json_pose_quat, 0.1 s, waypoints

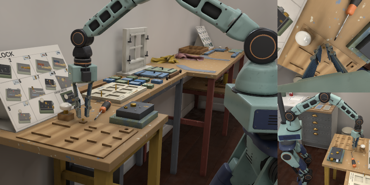R 612 -184 42, 0 0 -100, -89 -46 0, 20. Base. Camera 410 1008 429, -1 -97 -25, -100 0 4
{"arm": {"position": [0.612, -0.184, 0.042], "rotation": [0.001, 0.856, -0.517, 0.002], "gripper": 0.020}, "base": [0.000, 0.000, 0.000]}

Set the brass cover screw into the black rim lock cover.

{"arm": {"position": [0.612, -0.185, 0.037], "rotation": [0.001, 0.853, -0.522, -0.001]}}
